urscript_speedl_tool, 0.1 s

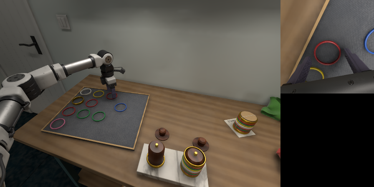R -187 501 680, 0 100 0, 50 0 -87, 79. Base. Camera 538, -1 60 80, 100 2 0

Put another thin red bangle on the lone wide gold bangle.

speedl(in_tool([0.000, -0.006, 0.042, 0.00, 0.00, 0.00]), a=5)
rq_move(73)
set_base([0.000, 0.000, 0.00])
